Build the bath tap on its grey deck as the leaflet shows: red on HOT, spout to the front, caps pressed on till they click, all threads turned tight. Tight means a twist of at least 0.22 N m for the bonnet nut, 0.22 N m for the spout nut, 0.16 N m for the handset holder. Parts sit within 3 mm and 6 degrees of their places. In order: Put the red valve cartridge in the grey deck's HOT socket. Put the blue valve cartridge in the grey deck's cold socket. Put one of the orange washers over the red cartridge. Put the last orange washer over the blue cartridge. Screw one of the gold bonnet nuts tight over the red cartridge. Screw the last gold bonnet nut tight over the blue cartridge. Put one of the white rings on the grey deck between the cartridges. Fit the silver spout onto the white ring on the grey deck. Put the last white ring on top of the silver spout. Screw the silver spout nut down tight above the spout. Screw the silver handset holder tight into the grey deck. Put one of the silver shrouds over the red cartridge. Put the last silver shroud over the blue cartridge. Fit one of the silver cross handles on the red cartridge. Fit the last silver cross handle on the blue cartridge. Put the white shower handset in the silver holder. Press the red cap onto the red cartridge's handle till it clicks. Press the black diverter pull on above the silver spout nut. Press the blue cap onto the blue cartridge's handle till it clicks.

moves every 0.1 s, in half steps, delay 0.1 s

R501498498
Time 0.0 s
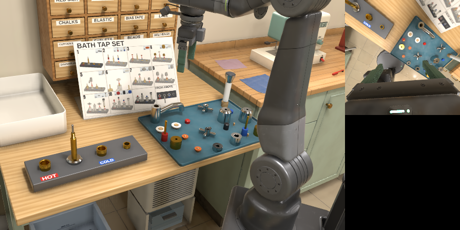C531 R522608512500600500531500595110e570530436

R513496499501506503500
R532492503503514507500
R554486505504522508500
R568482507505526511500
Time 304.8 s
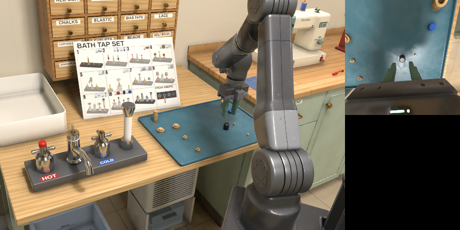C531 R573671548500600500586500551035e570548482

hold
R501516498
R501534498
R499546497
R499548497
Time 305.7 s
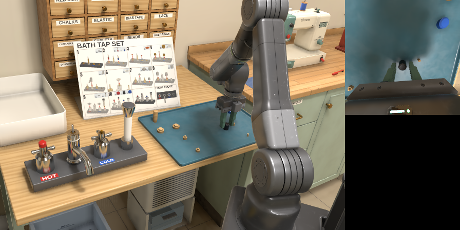C531 R573685547500600500586500551035e568553489

hold
R499498497500498500465
hold
hold
hold
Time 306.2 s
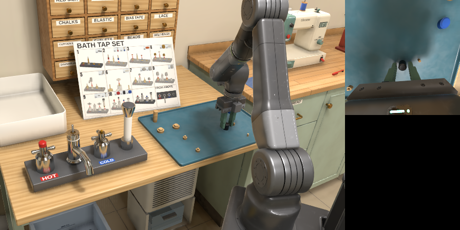C531 R573685547500600500585500552021e568554490

hold
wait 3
R498472499
R497442498
R493416493
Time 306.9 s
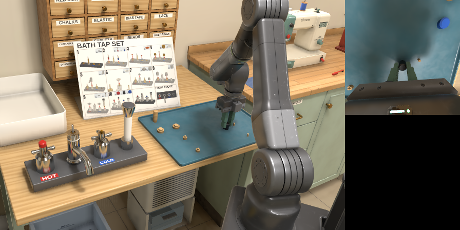C531 R572683548500600500585500552020e569552488

R486402488
R474398482
R462404477
R448414470
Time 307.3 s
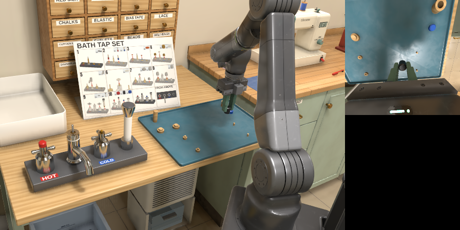C531 R569662545500600500585500552020e570543475

R437426462
R425440454
R418452449
R414464449
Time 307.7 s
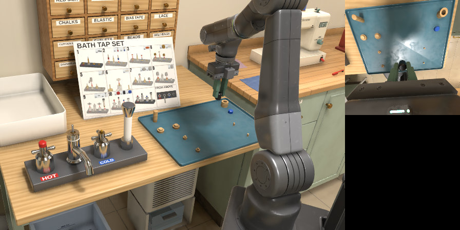C531 R555646538500600500586499552020e568537460

R411474446
R409480445
R409482445
R409482445
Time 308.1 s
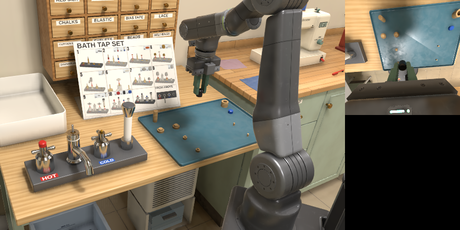C531 R536639526501600500585499552020e564534451

R409480445
R409480445
R409482445
R409482445
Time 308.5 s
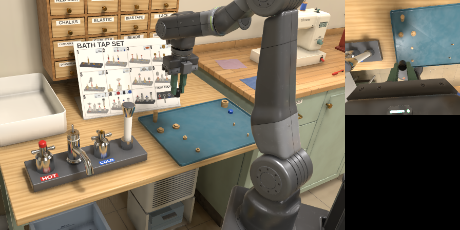C531 R516635514501600500586499552020e560534445

R409482445
R411482446
R411482446
R409482445
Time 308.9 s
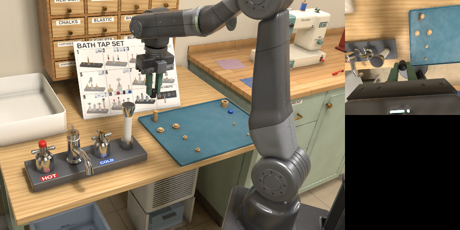C531 R495631503501600500586499552020e554535442

R409482445
R411482446
R411482446
R411484446
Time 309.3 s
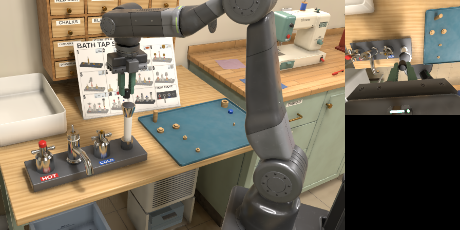C531 R475628491501600500586499552020e545537440

R412490445
R412500445
R412512448
R421534453
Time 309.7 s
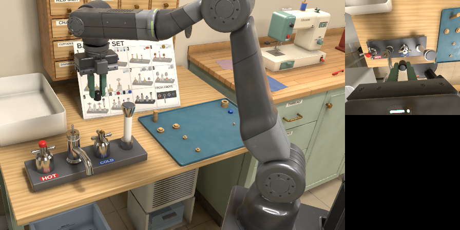C531 R455626479501600500586499552020e533542437

R437554462
R464558475
R487550491
R501528498
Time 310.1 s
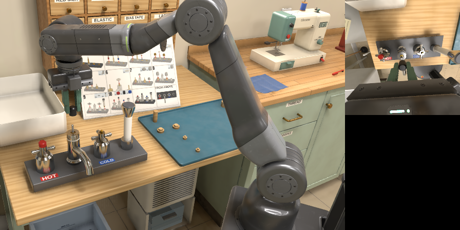C531 R441636471501600500585499552020e522549436

hold
hold
hold
hold
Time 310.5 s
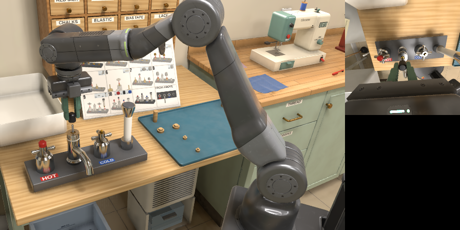C531 R440640471500600500585500552020e521550436

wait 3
R503498502
hold
R503498499
hold
R501506498
R501518498
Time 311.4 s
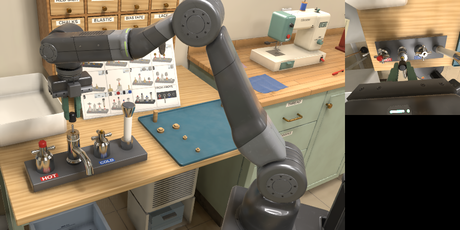C531 R441640471500600500585500552020e521550436

R503524499
R503522499
R502516501
R503518499500502500500
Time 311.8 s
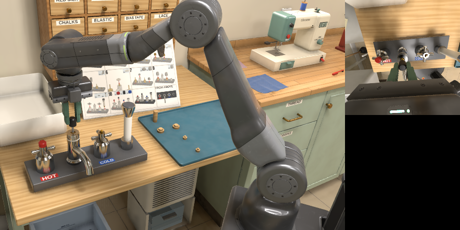C531 R441644471500600500585500552020e519550436

R503516499
R501512498
R504512498
hold
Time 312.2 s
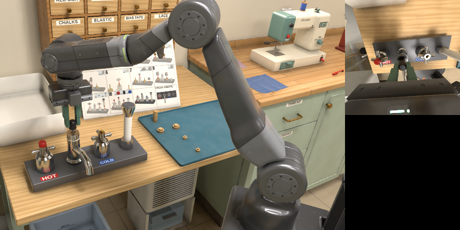C531 R440646471500600500586500551020e519551437

hold
R504508498
R504502498
R504498498
R504494498
hold
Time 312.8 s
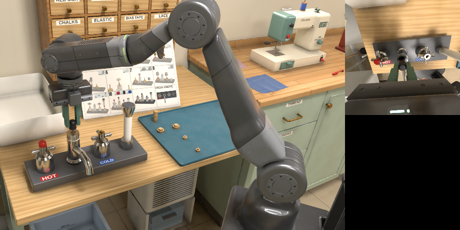C531 R440646471500600500586500551020e519551437

hold
R504494498500500500514
hold
hold
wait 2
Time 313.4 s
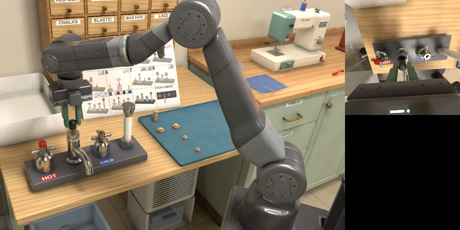C531 R441646471500600500586500551034e519551436

R500498500
hold
hold
hold
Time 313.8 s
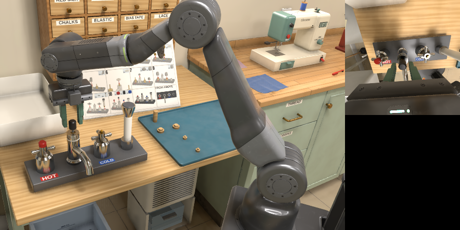C531 R441646471500600500586500551034e519551436

R503470499
R506442502
R523422516
R542420531
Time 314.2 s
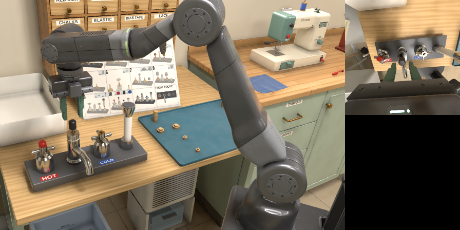C531 R441638471500600500586500551034e521549436

R562438547
R579466558
R584490565
R586502566
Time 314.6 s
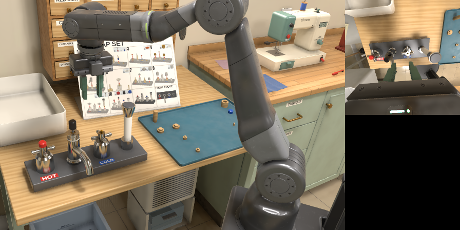C531 R456627483499600500586500551034e532543438

R586512566
R584516565
R585520563
R585520563
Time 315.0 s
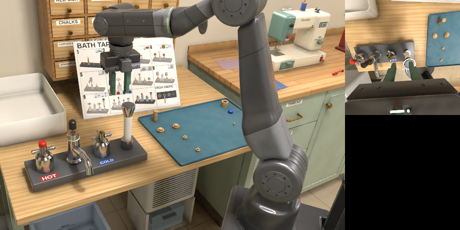C531 R474630497499600500586501551034e542539443

R585520563
R585518563
R584518565
R585520563
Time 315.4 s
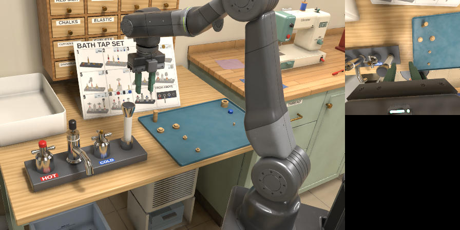C531 R493635512499600500586501551034e548538447

R584520562
R584520562
R583520563
R584520565
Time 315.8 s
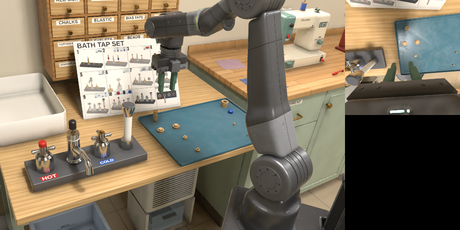C531 R511639526499600500586501551034e553538454

R585520563
R584520562
R583520563
R583520563
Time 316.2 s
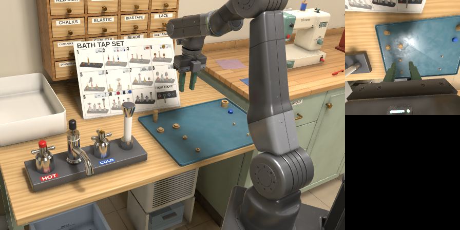C531 R527644539499600500586501551034e557540463

R584520562
R584518562
R584518562
R584520562
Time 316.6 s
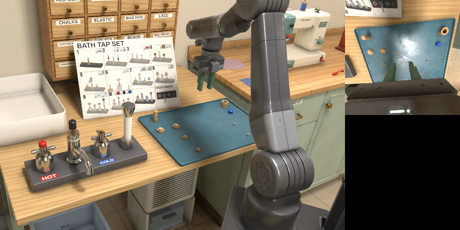C531 R546648553499600500586501551034e562544474

R584522562
R582526561
R579532561
R578538560
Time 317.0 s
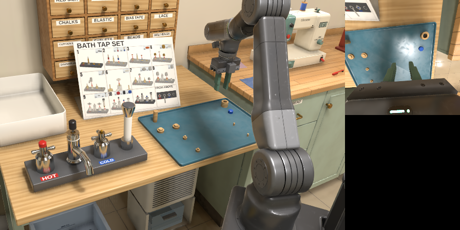C531 R567655569499600500586501551034e568551486

R572550554
R562560544
R539558529
R517548511
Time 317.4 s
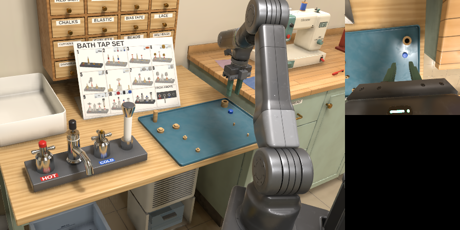C531 R581667580499600500586501551034e574561499

R504526501
hold
hold
hold
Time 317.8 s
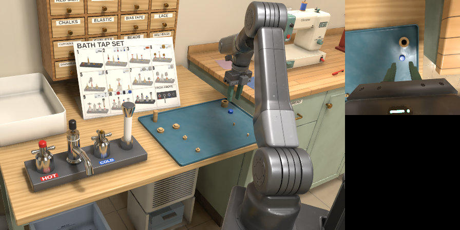C531 R582671581500600500586500551034e574564502

hold
hold
hold
R498498496
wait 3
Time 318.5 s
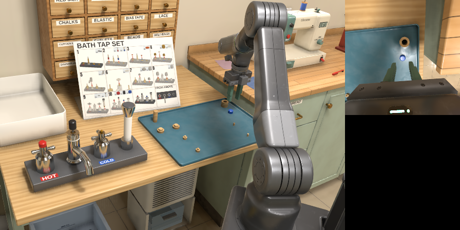C531 R582671581500600500586500551034e574564502

R500520500
R500542500
R499554497
R499552497
R499544497
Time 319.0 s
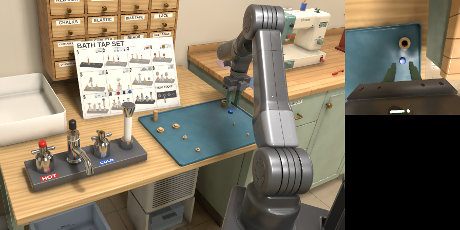C531 R582679581500600500586500551034e574568505

R500532500
R501516498
hold
hold
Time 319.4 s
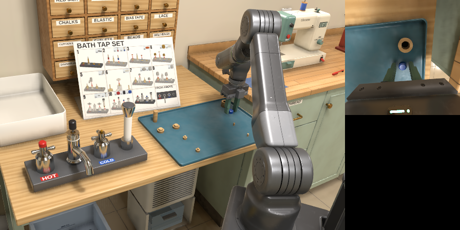C531 R582687581500600500586500551034e574572508

R499498497500498500465
hold
R498498499500500500500
hold
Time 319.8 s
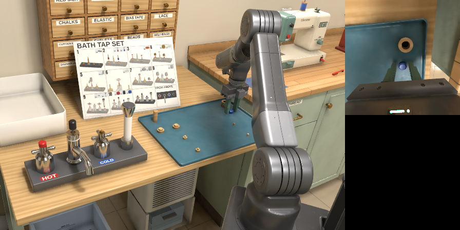C531 R582687581500600500586500552034e574571508

hold
R501498498
hold
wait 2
R498472496
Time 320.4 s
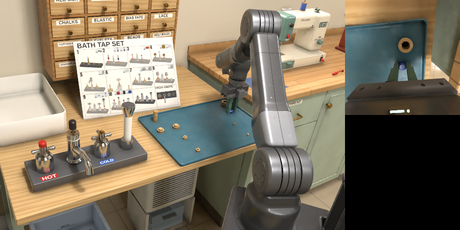C531 R582687581500600500586500552020e574571508

R493444493
R476426479
R457422461
R440428450
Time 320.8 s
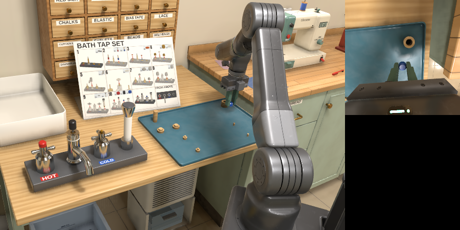C531 R578675578500600500586500552020e573565503

R432440444
R428452439
R425460437
R421464434
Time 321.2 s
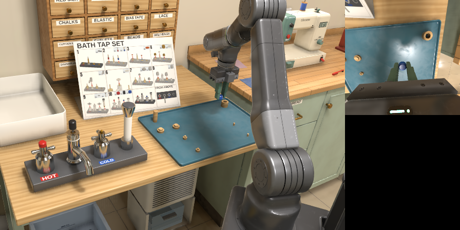C531 R565663567500600500586500552020e567554489

R421468434
R421468434
R421470434
R421470434
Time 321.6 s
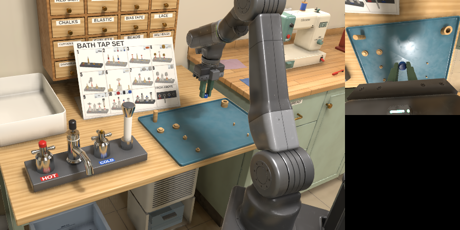C531 R545655552500600500586500552020e561546477

R421470434
R421468434
R422470433
R422470433
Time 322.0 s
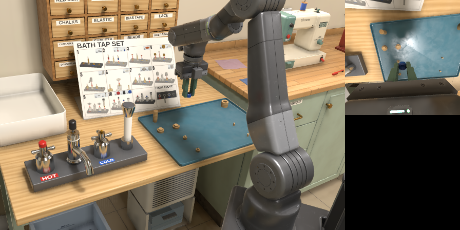C531 R528649537500600500586500552020e556541465

R421470434
R421470434
R421468434
R421468434
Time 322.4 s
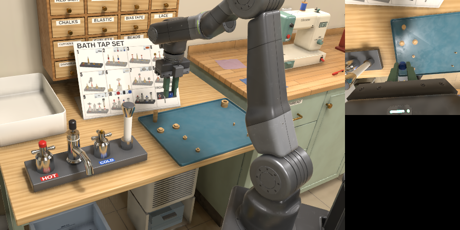C531 R510642523500600500586500552020e553538455

R422470433
R422470433
R421470434
R421472434
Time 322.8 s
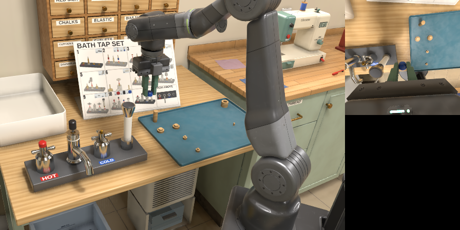C531 R493636509500600500586500552020e550537448

R421474434
R421482434
R420494433
R423518436
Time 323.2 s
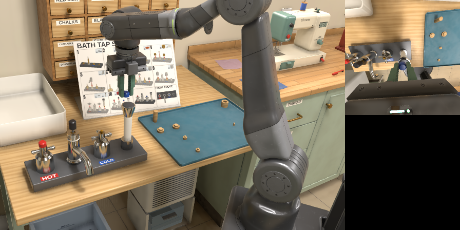C531 R475631494500600500586500551020e544538442

R431542441
R450568456
R469582471
R487574487
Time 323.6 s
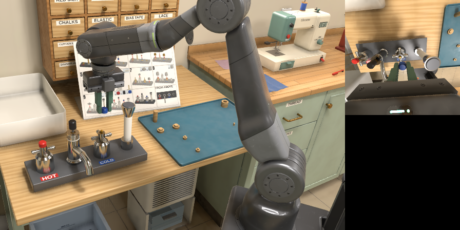C531 R461643483500600500586500552020e533542440

R498554496
R501528498
R503508499
hold
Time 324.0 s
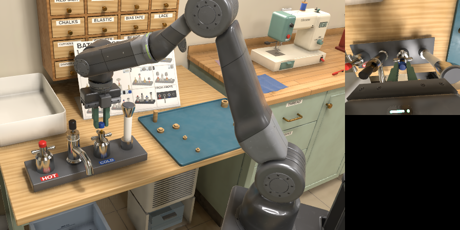C531 R460653482500600500586500552020e528546441

hold
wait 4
R502500501
hold
R503498499
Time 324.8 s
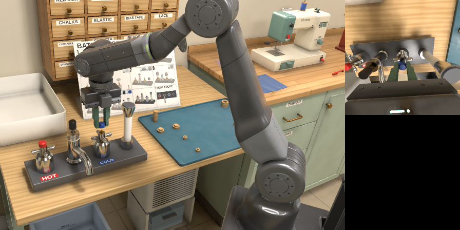C531 R460653482500600500586500552020e528546441

hold
R503506499
R501520498
R500526500
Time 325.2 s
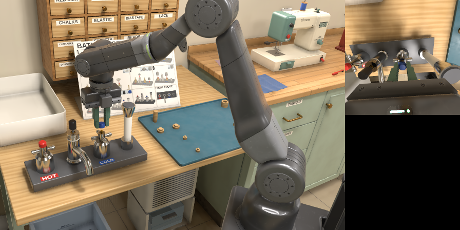C531 R460653482500600500586500552020e528546442

R501522498
R503516499
R503514499
R501512498
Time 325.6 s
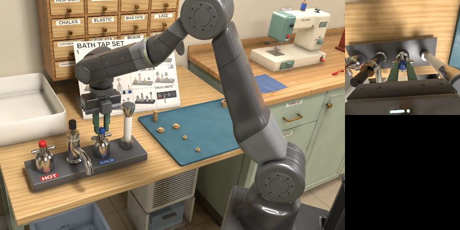C531 R460658483500600500586500552020e525548442

R501512498
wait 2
R501508498
R501502498
R501498498
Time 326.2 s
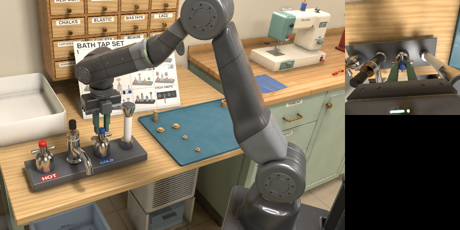C531 R460658483500600500586500552020e525548442

R501494498
hold
hold
R501494498500500500514
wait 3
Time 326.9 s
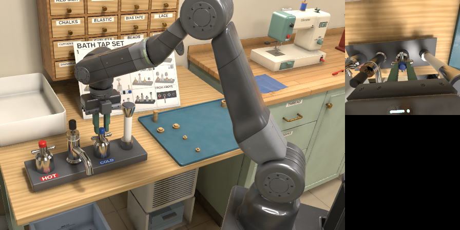C531 R460658483500600500586500552020e525548442

hold
hold
hold
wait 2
R502470497
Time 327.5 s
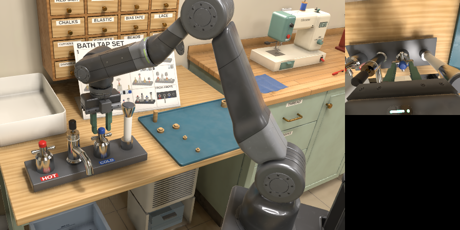C531 R460658482500600500586500552034e526547442

R503440492502500501500
R506418477508500506500
R506410458515500510540
R508412438521500512540
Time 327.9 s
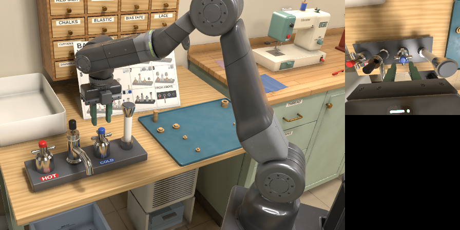C531 R460647480498600503586500552034e532543439

R511424427524500514540
R510430422528500516540
R510434425528500516540
R510448439521500512523
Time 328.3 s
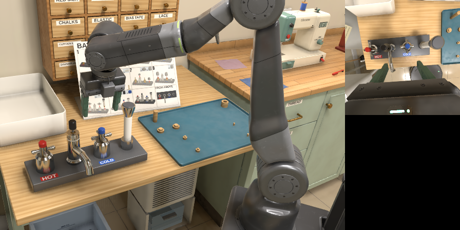C531 R462629465488597521586500551087e549534427

R506464458513500509500
R502480479507500504500
hold
hold
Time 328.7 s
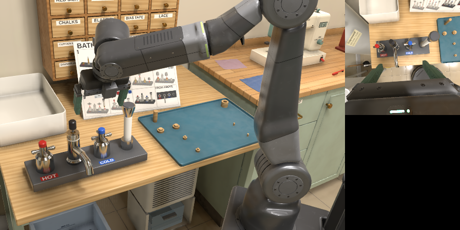C531 R463621455481593532586500551110e558532422

hold
R503500499
hold
hold
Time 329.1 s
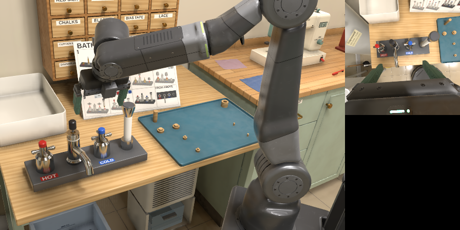C531 R463621455481593532586500551110e558532422

hold
hold
hold
hold
